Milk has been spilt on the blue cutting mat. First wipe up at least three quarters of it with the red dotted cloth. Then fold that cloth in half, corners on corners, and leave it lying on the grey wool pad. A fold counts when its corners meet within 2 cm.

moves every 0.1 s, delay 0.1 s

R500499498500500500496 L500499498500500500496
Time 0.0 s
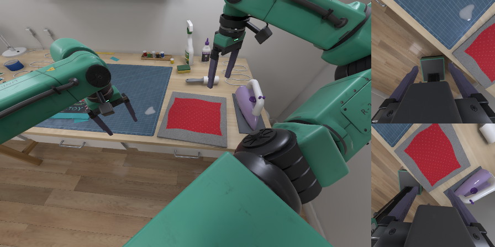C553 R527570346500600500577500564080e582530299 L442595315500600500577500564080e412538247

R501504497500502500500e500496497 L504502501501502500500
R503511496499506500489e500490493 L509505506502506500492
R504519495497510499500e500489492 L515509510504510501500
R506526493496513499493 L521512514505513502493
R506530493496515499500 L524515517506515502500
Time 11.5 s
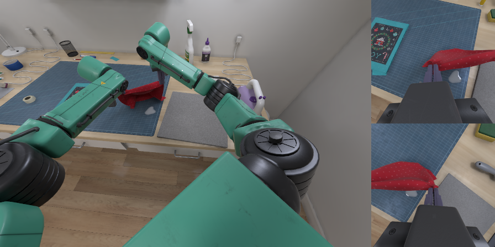C553 R469608383492598520593500537002e528572326 L424608366486586549595497532002e432553261

R514529465489500496500 L514529464483499495500e502503502
R513529465489500495500e512511496 L513529464482499494500
R513528466490499495500 L513528464482499494500
R513528466490499496500 L513528463483499495500
R513526466490500496500e511509495 L513526464484499495500
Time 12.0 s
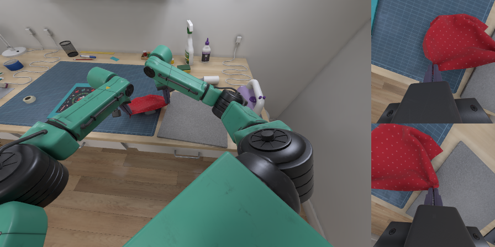C553 R476624365500600501593500538002e536580323 L431624347494598518594499535002e432556261

R511519469492500496500e513502498 L512519467485499495500
R510512473495500497500e513501498 L510511472488499496500
R508506478497500499500e511501498 L508506477491500498500
R506502483e510498499 L506502481493500498500
R505500486499500500500e508496501 L504500485495500499500
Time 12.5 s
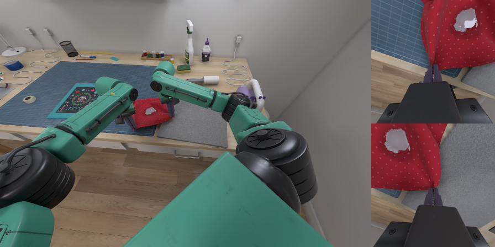C553 R481629354503600495593499538002e544580322 L435630337500600501593500536002e433559262

R504499488e507496501 L504499487496500499500
R504499489e506498500 L504498487496500499500
R504499489e505499499 L504498488496500498500
R504497488 L503497488496500498500
R504495489 L504495488496501499500
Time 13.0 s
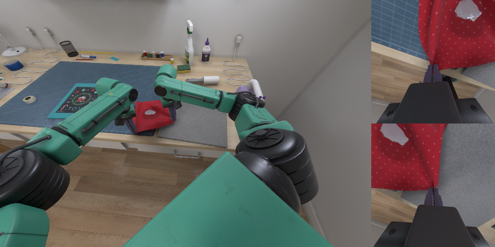C553 R483629348503600494593500538002e549579321 L437629331502600493594500535002e431558261

R503491492501500500500 L503491490
R502487495 L502487493
R500485497502501501500 L500485496
R499484499502501502500 L499485498
R500484499502500502500e504491503 L500485499
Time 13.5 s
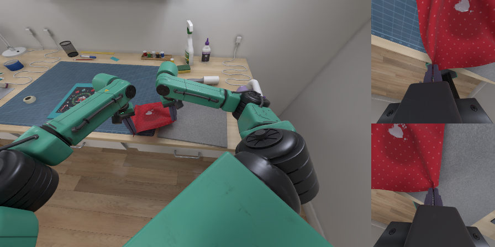C553 R484623347501600497593500537002e551577321 L438623329502600491594501535002e428555260

R500484499502500502500e504488504 L500484499501499500500
R500484499502500502500e503490503 L500483499
R500483500502500502500 L499483499501500500500
R499481500503500502500 L499481500502500500500
R499477501503500502500e501490503 L499477500502500501500
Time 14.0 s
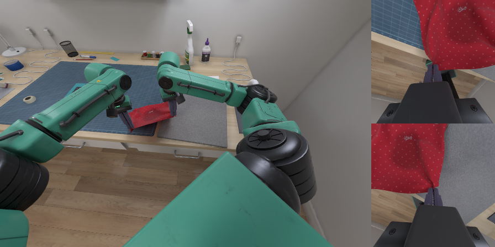C553 R483614347497600501593502537002e554572323 L438614329502600493594500535002e426551259

R498471503504499503500e500484505 L499472502503500501500
R498466506505499503500e499485505 L497466506505500501500
R496459510507500504500e499483505 L495459510507500502500
R494453514508500505500e495482506 L494454514509500503500
R493450516508499506500e496480505 L494450516510500503500
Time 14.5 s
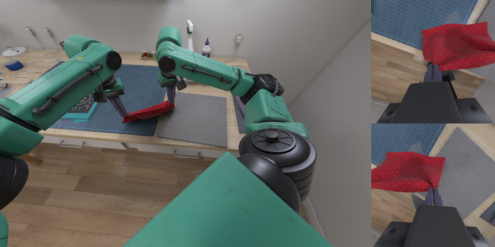C553 R481591353489598514592505538002e554563325 L436591336498600506594500535002e426542258

R496452513507500506500e495485504 L497451515510501503500
R509465498500503503500e500491501 L508465505507504503500
R522481482491507500500 L520480494503508502500
R529493473486508498500 L526492487500509501500
R531501469484509497500 L528500484498509500500
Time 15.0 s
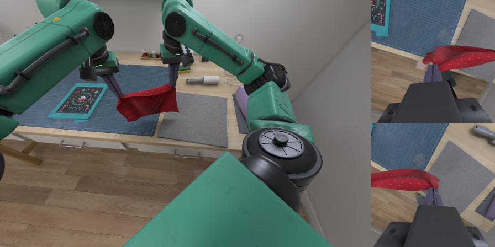C553 R488578350487599508595510530002e557557325 L442578337496599514597501526002e427535257

R530504467484509496500 L527503484498509499500e497498498
R529504467484508496500 L527504484497509499500
R529504467483509497500 L527503483497509500500
R530503468483509497500 L527502483497510500500
R530502468484509497500 L527502483497510499500
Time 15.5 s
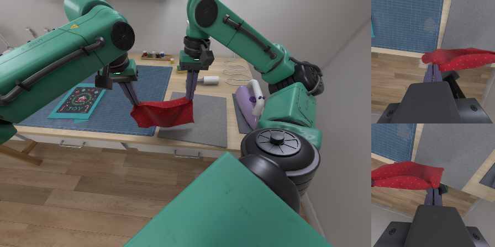C553 R504580333491598480599511510002e572552316 L457580328498599510600501508002e426535256

R529503467484509497500 L527503483497509499500
R529503467483509497500 L527503483497509500500
R529502468483509497500 L527503484498510500500
R528502468484509497500 L527502484498510499500e507498503
R527502469485509496500 L526502484497509499500
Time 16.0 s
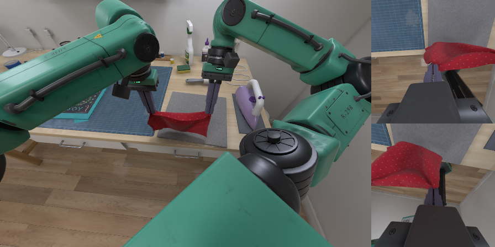C553 R520582316490588454599507491002e585541300 L472582320500600505599501490002e428535258

R523501474487508497500 L521502486498507500500
R517500480490506498500 L516501490498505500500
R509500488494503498500 L509500494499503499500
hold
hold
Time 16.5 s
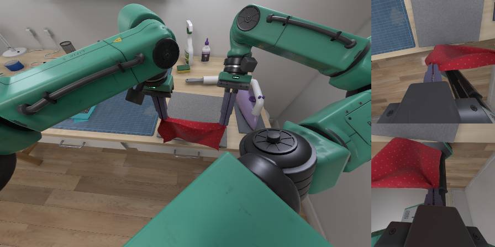C553 R527582308488581442598501481002e588537292 L479582316501600503598500482002e430535259

hold
hold
hold
R501500498 L500499499
R501500498e501503500 L500499500
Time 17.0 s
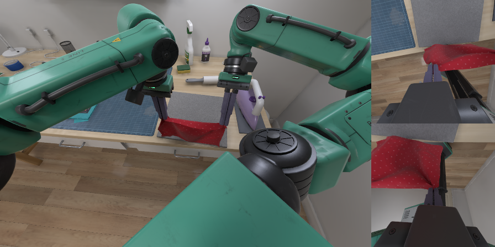C553 R527582308488581442598501481002e588537292 L479582317501600503598500482002e430535259

hold
hold
R500499498
L500499498
hold
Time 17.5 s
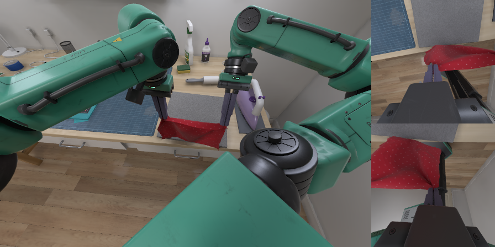C553 R528582308488581442598501481002e588537292 L479583317501600503598500482002e431535259

hold
hold
hold
hold
hold
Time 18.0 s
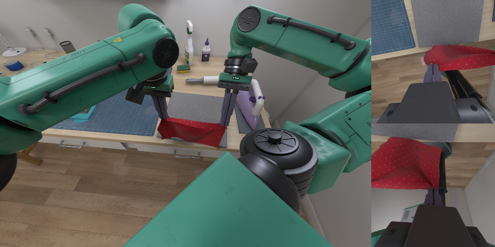C553 R528582308488581442598501481002e588537292 L479583317501600503598500482002e431535259

hold
hold
hold
hold
hold
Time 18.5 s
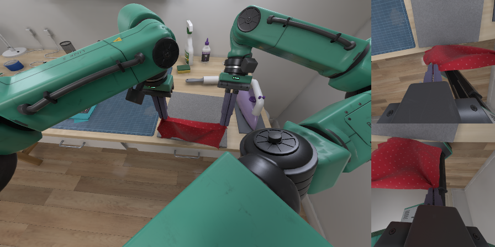C553 R528582308488581442598501481002e588537292 L479583317501600503598500482002e431535259

hold
hold
R501509505503499499500 L501509505503500500500
R503519514505498497500 L503518514506500499500
R505522525509498496500 L505521525509500498500
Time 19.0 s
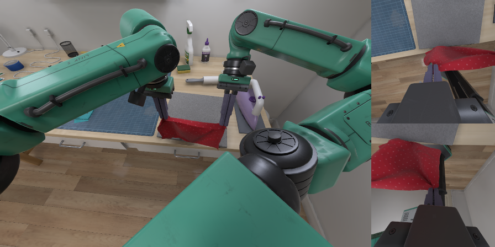C553 R528588313492584446599499483002e588538294 L480588322502600509598500482002e431537260

R506520534514498496500 L506520534513500497500
R506514537518499497500 L506514537514501496500
R506507536519500497500 L506507536514501495500
R507504536519501497500 L507504536515501495500
R507504537519501498500 L507505537515501496500
